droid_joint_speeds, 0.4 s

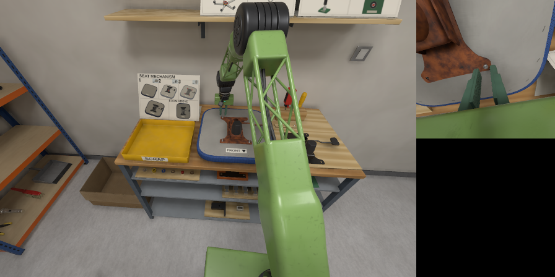R joints -13 47 89 0 44 10, 927 207 886, 0 0 -100, -5 100 0, 20. Torso joints 609. Base. Camera 22 204 1534, 72 8 -69, 11 -99 0

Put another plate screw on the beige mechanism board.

[0.00, 0.01, 0.01, 0.00, -0.02, 0.00, 0.81, 0.000, 0.000, 0.000, 0.000]
